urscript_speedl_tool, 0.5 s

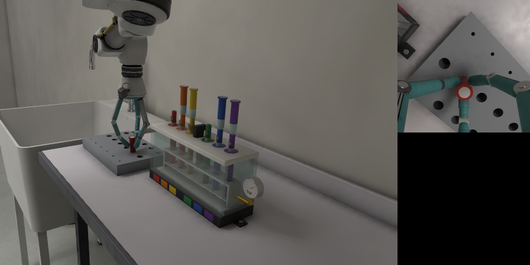R -182 348 952, 0 100 0, -79 0 61, 14, tips 0 -13 200, 12 7 200, -12 7 200. Base. Camera 411, 2 30 95, 100 -5 0

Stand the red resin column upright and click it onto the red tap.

speedl(in_tool([-0.001, 0.000, -0.058, 0.00, 0.00, 0.00]), a=5)
rq_move(255)
set_thumb([0.000, 0.030, -0.011])
set_index([-0.039, -0.022, -0.016])
set_middle([0.036, -0.020, -0.017])
set_base([0.000, 0.000, 0.000])
